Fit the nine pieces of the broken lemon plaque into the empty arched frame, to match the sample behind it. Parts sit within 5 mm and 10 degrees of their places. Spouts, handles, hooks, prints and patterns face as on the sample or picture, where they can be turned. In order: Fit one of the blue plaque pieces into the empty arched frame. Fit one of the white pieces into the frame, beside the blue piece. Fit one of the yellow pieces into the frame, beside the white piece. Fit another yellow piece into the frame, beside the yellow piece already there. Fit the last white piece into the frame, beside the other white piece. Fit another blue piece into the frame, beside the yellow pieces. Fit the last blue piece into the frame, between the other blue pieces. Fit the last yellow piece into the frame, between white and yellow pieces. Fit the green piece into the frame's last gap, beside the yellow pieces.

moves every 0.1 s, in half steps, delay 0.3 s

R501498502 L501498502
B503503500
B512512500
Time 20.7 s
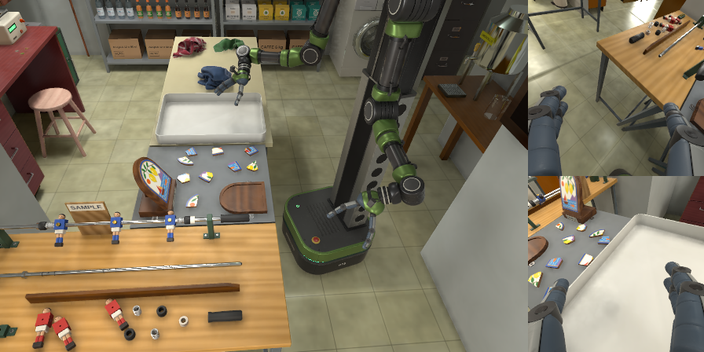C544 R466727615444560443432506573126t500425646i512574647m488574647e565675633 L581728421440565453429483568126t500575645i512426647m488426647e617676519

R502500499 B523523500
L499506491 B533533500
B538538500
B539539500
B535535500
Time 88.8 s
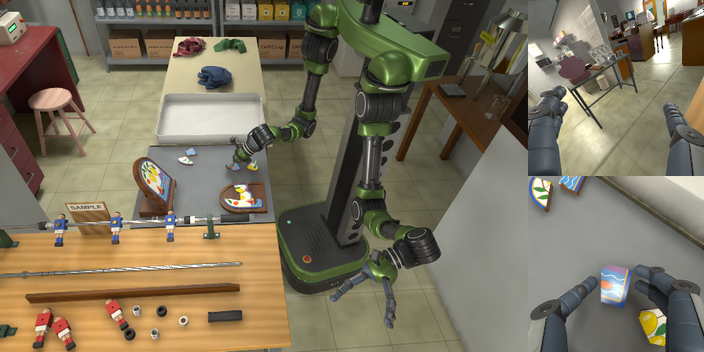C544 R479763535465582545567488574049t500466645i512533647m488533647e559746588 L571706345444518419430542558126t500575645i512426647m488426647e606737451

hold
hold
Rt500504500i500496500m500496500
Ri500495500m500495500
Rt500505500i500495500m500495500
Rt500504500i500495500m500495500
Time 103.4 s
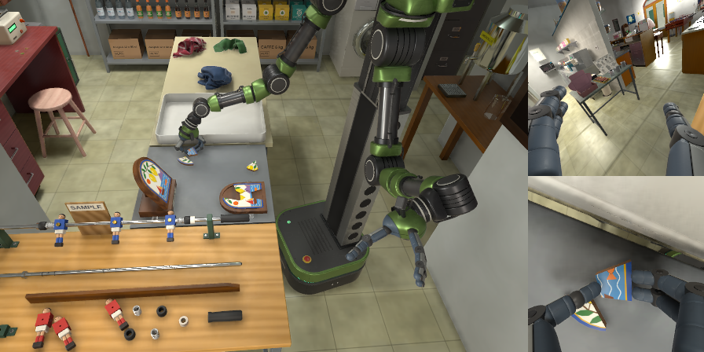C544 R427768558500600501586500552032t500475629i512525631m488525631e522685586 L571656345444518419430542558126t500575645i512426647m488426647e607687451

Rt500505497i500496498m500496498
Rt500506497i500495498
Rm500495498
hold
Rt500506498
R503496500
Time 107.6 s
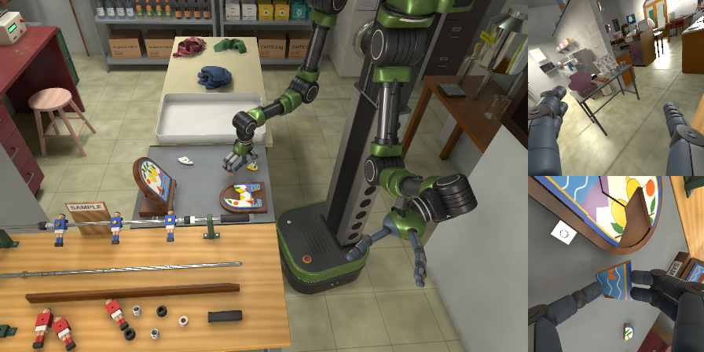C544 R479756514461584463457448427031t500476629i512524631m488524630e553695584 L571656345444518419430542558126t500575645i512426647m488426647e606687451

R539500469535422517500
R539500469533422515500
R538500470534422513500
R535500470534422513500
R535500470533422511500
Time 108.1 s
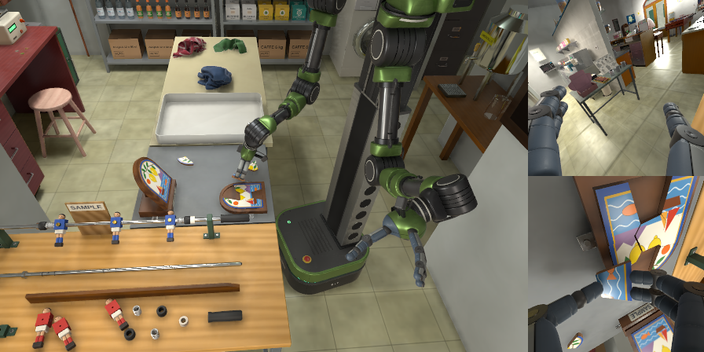C544 R487756507470589465511467406031t500476629i512524631m488524630e555695581 L571656345444518419430542558126t500575645i512426647m488426647e606687451

R535502470531420509500
R535502470532420507500
R533502471532420507500
R534502473531420505500
R533504474530420501500
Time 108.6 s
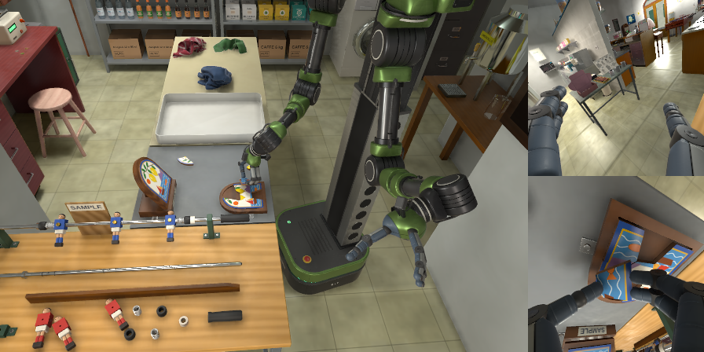C544 R495757500481594473563491423031t500476629i512524631m488524630e556694578 L571656345444518419430542558126t500575645i512426647m488426647e606687451

R531504475529420499500
R530504473529420496500
R528506474527420493500
R527508476524424492500
R523512481519440492500
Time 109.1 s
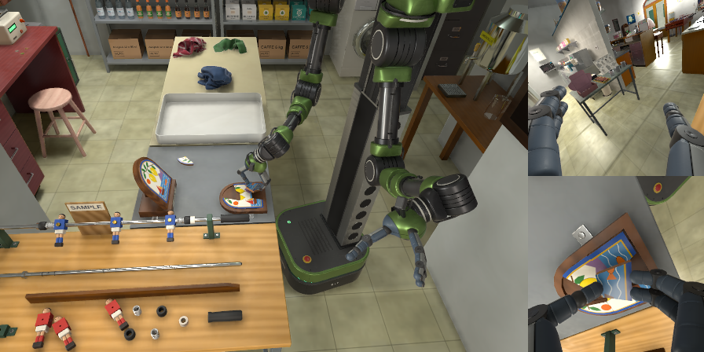C544 R502758495492599487595504469031t500476629i512525631m488524630e556694576 L571656345444518419430542558126t500575645i512426647m488426647e606687451

R518514487514458495500
R510510493508478497500
R506504498503490498500
hold
hold
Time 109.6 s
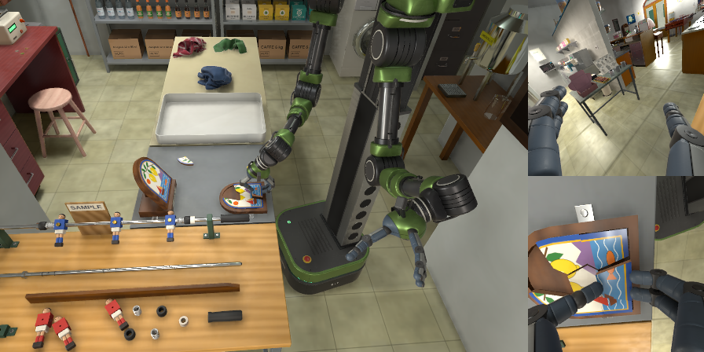C544 R506761491500600499600501509031t500476629i512525631m488524630e556693572 L571656345444518419430542558126t500575645i512426647m488426647e606687451

hold
R500502503
R500506503
R501510504
R501512504
R501514504
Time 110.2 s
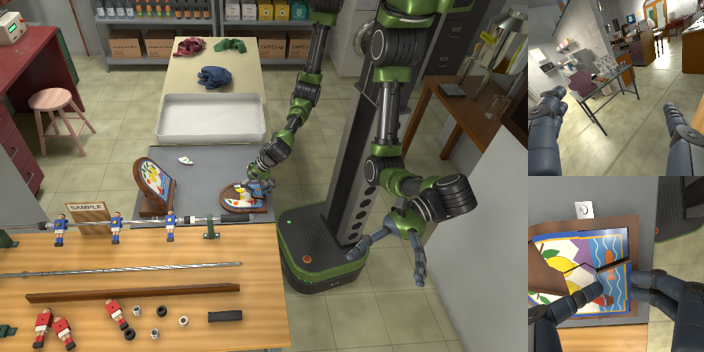C544 R506762491500600500599500510031t500476629i512524631m488524630e556693572 L571656345444518419430542558126t500575645i512426647m488426647e606687451

R501512502
R501506502
R501502502
hold
hold
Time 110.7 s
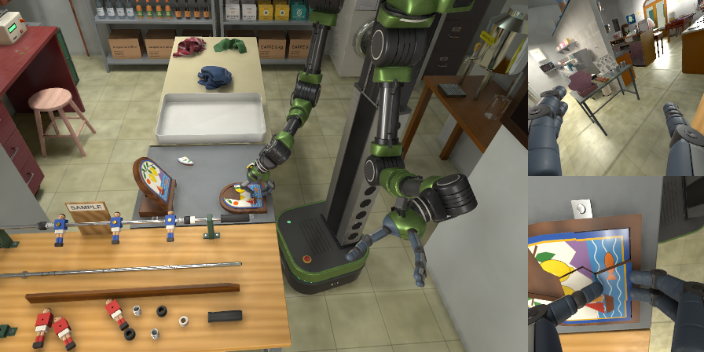C544 R506764491500600500599500510031t500476629i512525631m488524630e555693572 L571656345444518419430542558126t500575645i512426647m488426647e606687451

Rt500503499i500497499m500497499
Rt500501500i500499500m500499500
Rt500498500i500502500m500502500
Rt500497500i500503500m500503500
hold
Rt500498500
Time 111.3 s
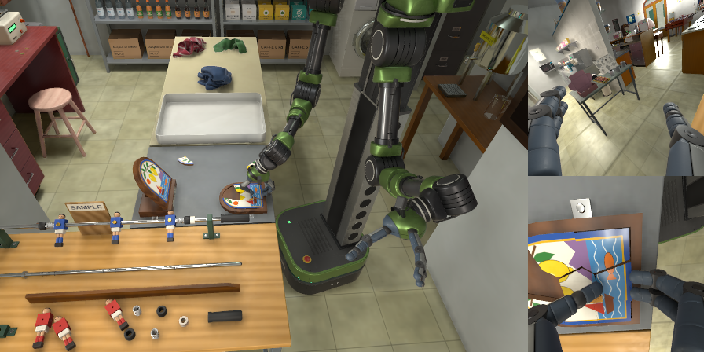C544 R506764491500600500599500510032t500476629i512525631m488524631e555693572 L571656345444518419430542558126t500575645i512426647m488426647e606687451

R501490504
R500476510
R496466532497498502500
R492462567489496508500
R489470601484494512500
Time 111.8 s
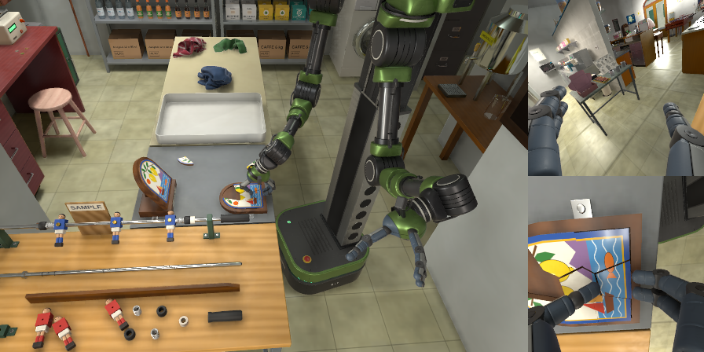C544 R506763491500600500599500510038t500472629i512527631m488527631e556693572 L571656345444518419430542558126t500575645i512426647m488426647e606687451

R487482625482492516500
R484496635488492514500
R484508638496492508500
R483518633507492500500
R483528626516490491500
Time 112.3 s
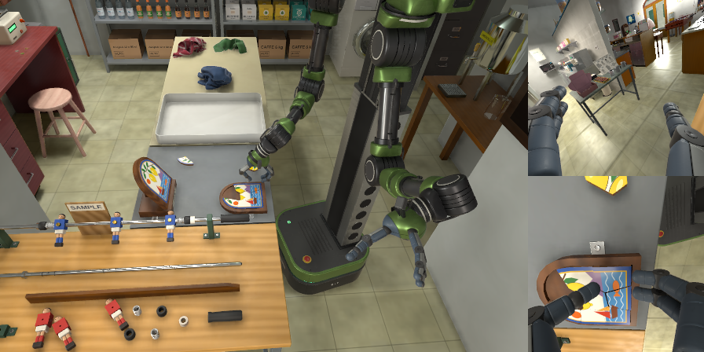C544 R503758510493599490599508514038t500472629i512527631m488527631e564696594 L571656345444518419430542558126t500575645i512426647m488426647e606687451

R485534605518492487500
R489536577516494488500
R494528546510496493500
hold
hold
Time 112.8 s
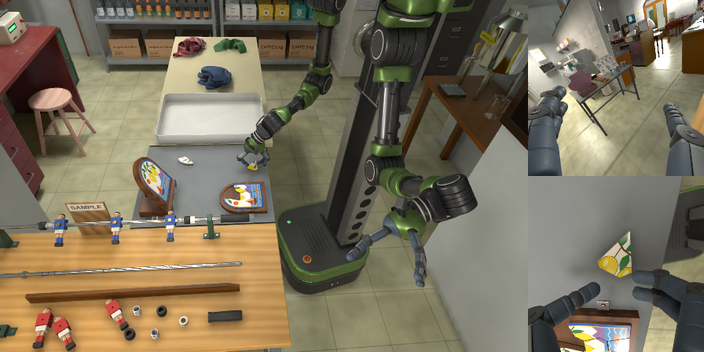C544 R500764534498600498598502520038t500472629i512527631m488527631e572696605 L571656345444518419430542558126t500575645i512426647m488426647e606687451

hold
R501500502
hold
R501500502t500497500i500502500m500502500
R501506502
R501512502t500498500
R501514502
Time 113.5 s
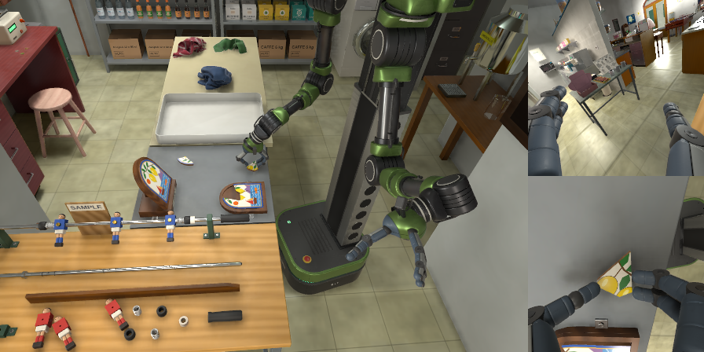C544 R499766536500600500598500521039t500472629i512528631m488527631e572696605 L571656345444518419430542558126t500575645i512426647m488426647e606687451

R501512502
hold
hold
hold
Rt500504500i500496500m500496500
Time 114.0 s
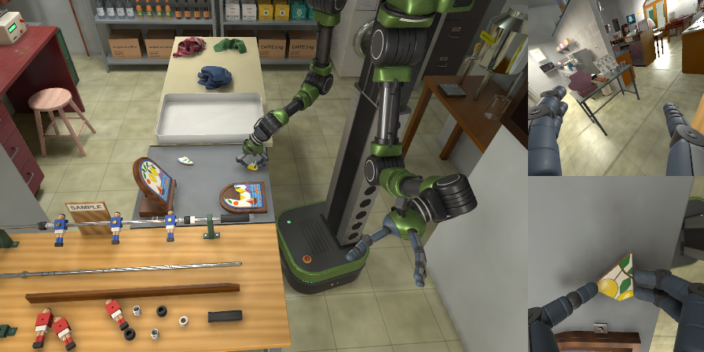C544 R500768536500600500598500521042t500470629i512529631m488529631e572696604 L571656345444518419430542558126t500575645i512426647m488426647e606687451

Rt500505500i500495500m500495500
Rt500505500i500495500m500495500
Rt500501500i500499500m500499500
Rt500502499i500498499m500498499
Rt500504498i500497498m500497498
Rt500505498
Rt500506498i500495498m500495498
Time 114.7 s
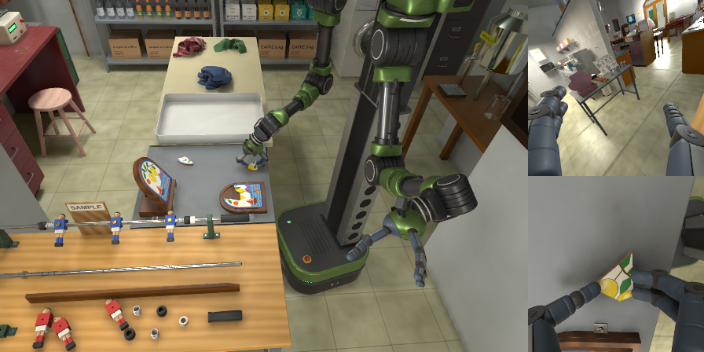C544 R499768536500600500598500521036t500473629i512526631m488526631e572696604 L571656345444518419430542558126t500575645i512426647m488426647e606687451

hold
Rt500507497i500494498m500494498
R501498502
R499484498
R498468494498504501500
R494460485490520507500
R492460479482540513500
R491468474476556518500
R491476474473566517500
R493482473469570515500
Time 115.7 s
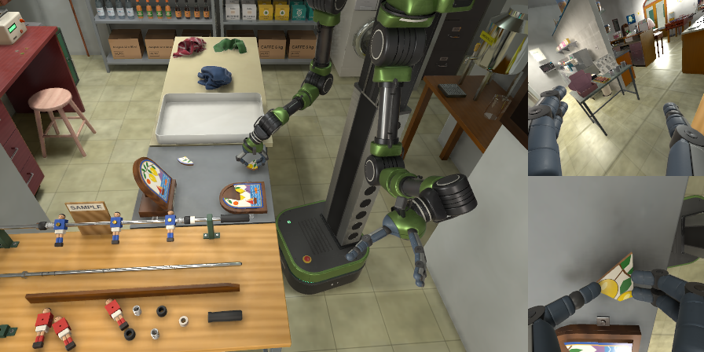C544 R499764534498600498599503516036t500473629i512526631m488526631e572696605 L571656345444518419430542558126t500575645i512426647m488426647e606687451

R492486471467572512500
R490488473464574509500
R489488471462574505500
R490490473461574501500
R489490471459574498500
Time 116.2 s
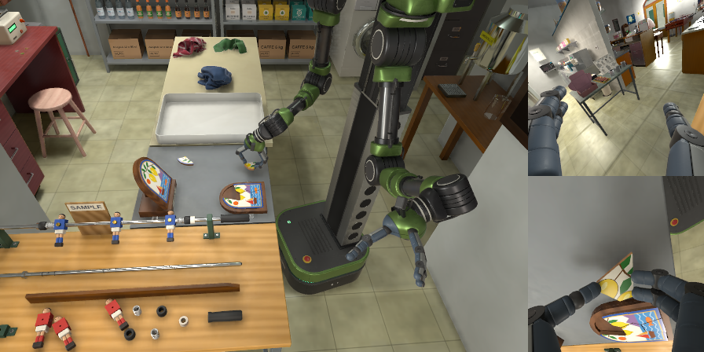C544 R497759528483597482594511467036t500473629i512526631m488526631e570696604 L571656345444518419430542558126t500575645i512426647m488426647e606687451

R489492471457574492500
R491494470457574489500
R491494470457574484500
R489494468457574482500
R488496469458572476500
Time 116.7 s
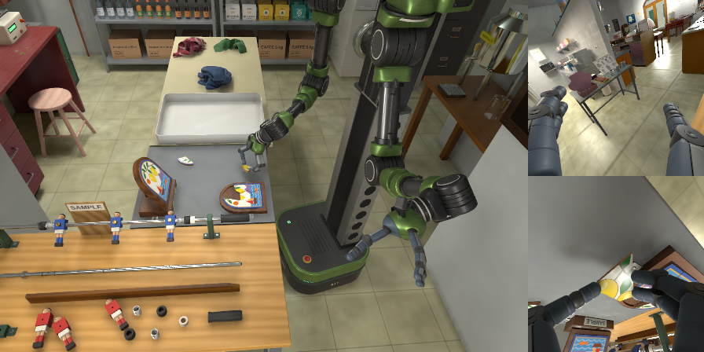C544 R494758522470590468564494423036t500473629i512526631m488526631e567696599 L571656345444518419430542558126t500575645i512426647m488426647e606687451

R488496469458572473500
R488496469461572469500
R488496469462572468500
R488496469464570464500
R489496468466570463500
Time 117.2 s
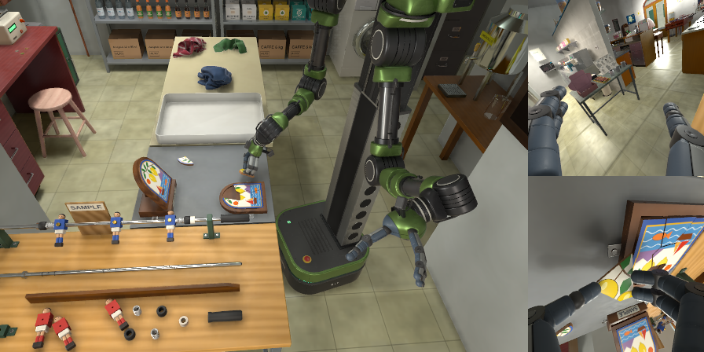C544 R492757514464584459514462409036t500473629i512526631m488526631e562696592 L571656345444518419430542558126t500575645i512426647m488426647e606687451

R488496469469570461500
R487496468472570458500
R488498469476570456500
R487498468478572456500
R488498469481572457500
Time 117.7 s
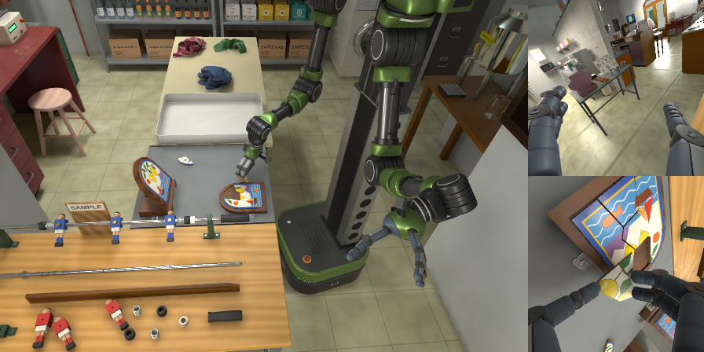C544 R489757507463583458459445428036t500473629i512526631m488526631e556695585 L571656345444518419430542558126t500575645i512426647m488426647e606687451

R488498469484572455500
R489500471487572455500
R489500471493574456500
R489500471497574458500
R489500471500576458500
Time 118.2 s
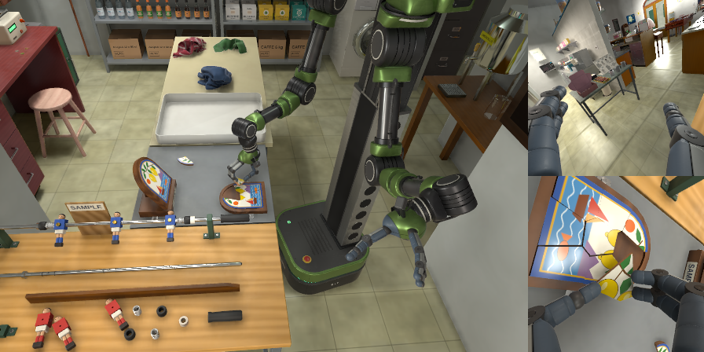C544 R486757500469588463415457469036t500473629i512526631m488526631e547693577 L571656345444518419430542558126t500575645i512426647m488426647e606687451

R489502471502576459500
R490502473506576461500
R490502473510576463500
R488504474514576465500
R490506475519576469500
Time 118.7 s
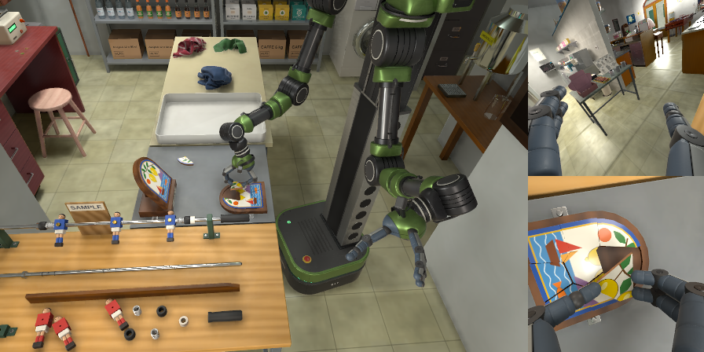C544 R484758494481595476403486520036t500473629i512526631m488526631e538689570 L571656345444518419430542558126t500575645i512426647m488426647e606687451

R491510477522572472500
R494512482519556479500
R496514488514538485500
R498510494507520493500
hold
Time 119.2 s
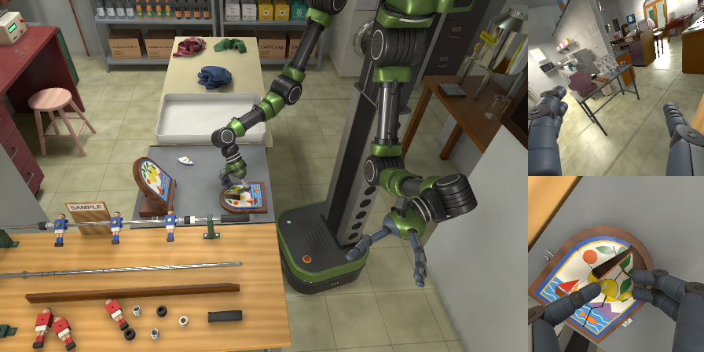C544 R482759489496600495426500567036t500473629i512526631m488526631e530683562 L571656345444518419430542558126t500575645i512426647m488426647e606687451

hold
hold
hold
R502502503498500501500
R502506503
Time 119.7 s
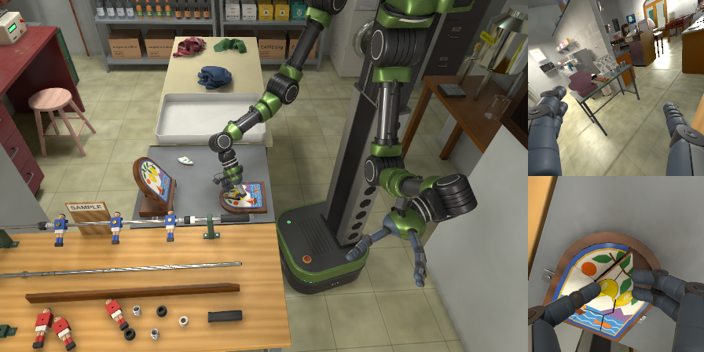C544 R482761487501600500435500576036t500473629i512526631m488526631e528681560 L571656345444518419430542558126t500575645i512426647m488426647e606687451

R502510503
R502512503498500501500
R501512502
R501510502
R504506499
R509502499
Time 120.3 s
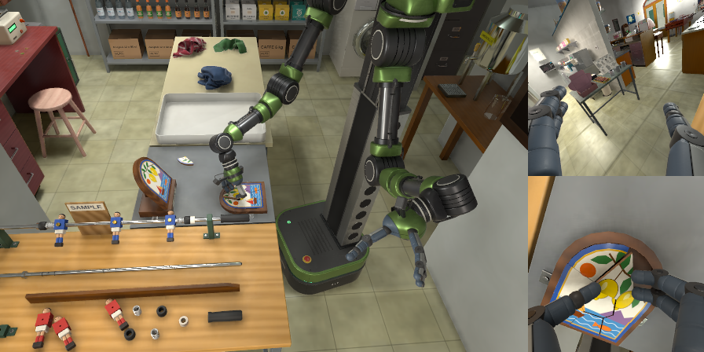C544 R482763487500600499435501576036t500473629i512526631m488526631e529681560 L571656345444518419430542558126t500575645i512426647m488426647e606687451

R509500499
R507498500
hold
hold
R501498502
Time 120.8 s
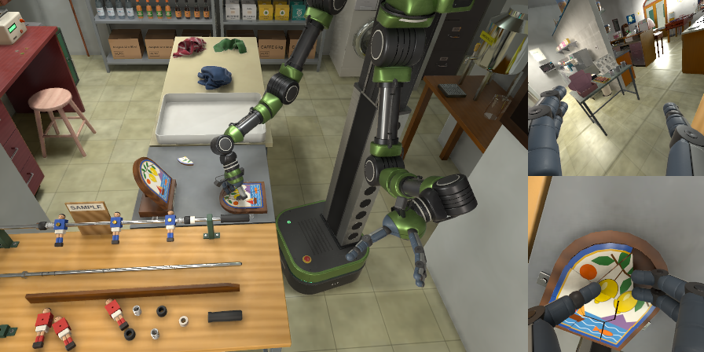C544 R483765487500600499435501576036t500473629i512526631m488526631e529681559 L571656345444518419430542558126t500575645i512426647m488426647e606687451

hold
Rt500503499i500497499m500497499
Rt500501500i500499500m500499500
Rt500498500i500502500m500502500
Rt500497500i500503500m500503500
Rt500498500
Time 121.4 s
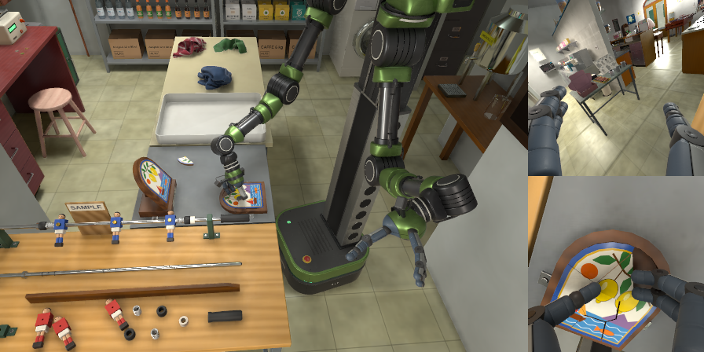C544 R483765487500600499435501576036t500473629i512526631m488526631e529681559 L571656345444518419430542558126t500575645i512426647m488426647e606687451

Rt500499500
R500492503t500499500
R500480503
R488470511501500504500
R466470525501500512500
R456480534503500515500
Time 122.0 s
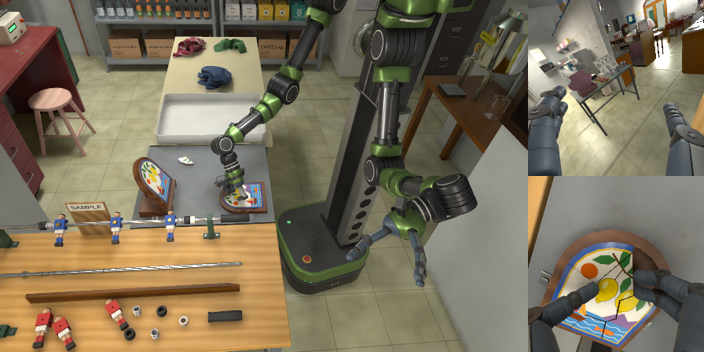C544 R483764487500600499435501576041t500471629i512529631m488529631e529681559 L571656345444518419430542558126t500575645i512426647m488426647e606687451

R458498530503500515500
R471510521503500510500
R485518511
R495518506501500504500
R501516504
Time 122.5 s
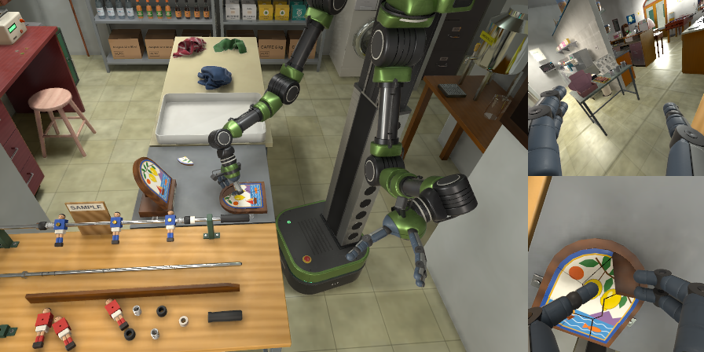C544 R476760491492600500435495576042t500470629i512529631m488529631e529682562 L571656345444518419430542558126t500575645i512426647m488426647e606687451

R501512502
R503506498
R502502496
hold
R501498502t500500501
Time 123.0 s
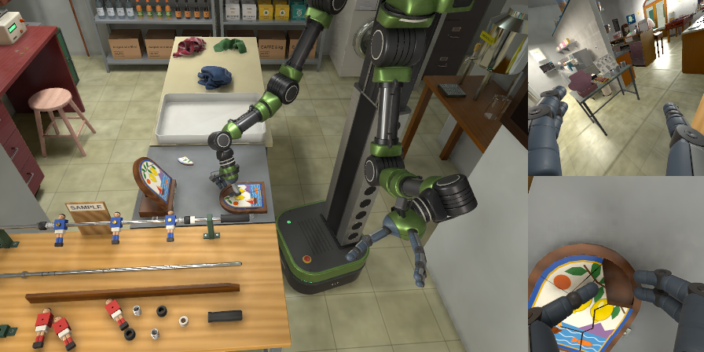C544 R474764492490599501435493576042t500470629i512529631m488529631e529682562 L571656345444518419430542558126t500575645i512426647m488426647e606687451

R502494503
R501486504t500499501
R501476504
R501472504
hold
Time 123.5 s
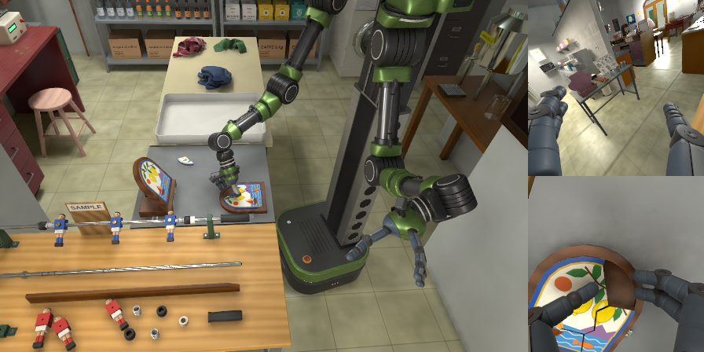C544 R475764491490599501435493576041t500470630i512529631m488529631e529682561 L571656345444518419430542558126t500575645i512426647m488426647e606687451

hold
hold
hold
R493488510500502500500t500505500i500496500m500496500
R482480520496506501500t500503499i500498500m500498500
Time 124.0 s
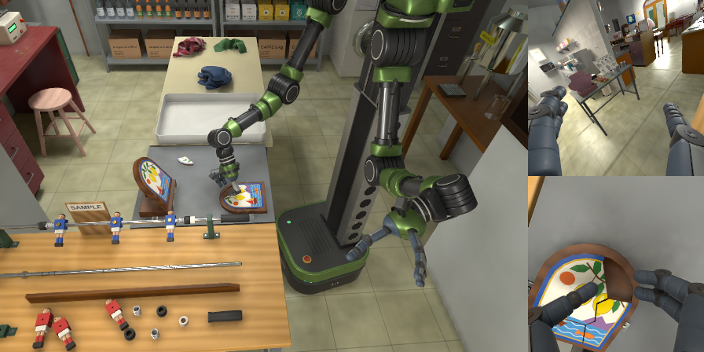C544 R475760491490599501435493576042t500470630i512529631m488529631e530683562 L571656345444518419430542558126t500575645i512426647m488426647e606687451

R462474543486522508500t500503500i500497500m500497500
R446476561475538513500t500502499i500498499
R435480577466550517500t500505498i500497499m500497499
R431486582459554522500t500502500i500499500m500499500
R428492584459558522500t500499501
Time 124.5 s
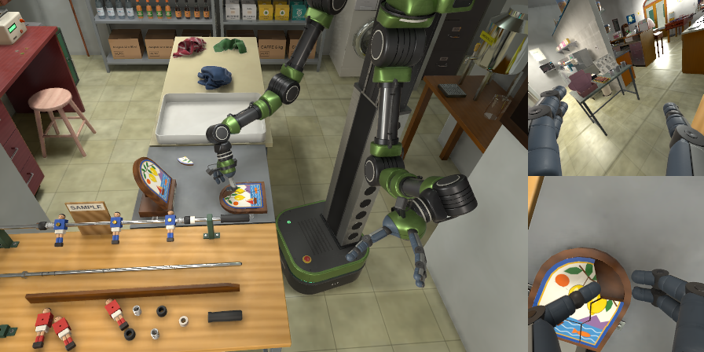C544 R469757496487599496443496582035t500474629i512526631m488526631e532686568 L571656345444518419430542558126t500575645i512426647m488426647e606687451

R427496583461560521500t500498501
R422500583465564516500
R419504586470566507500
R417508587478566496500
R416510585487566485500
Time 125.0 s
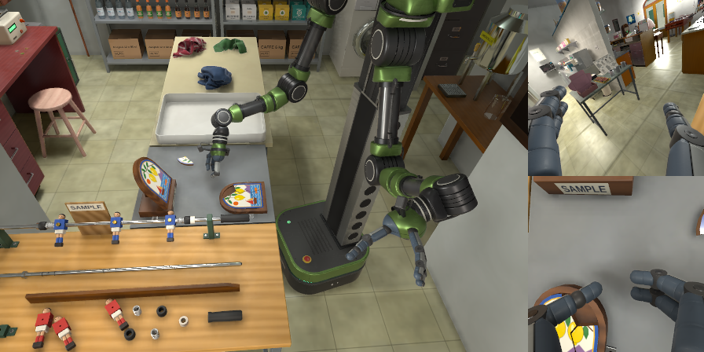C544 R453755512468592478480516597033t500474629i512525630m488525631e542693583 L571656345444518419430542558126t500575645i512426647m488426647e606687451

R420512580495564476500
R425514574503562466500
R430518568506560461500
R433520564510558456500
R436526559512558455500
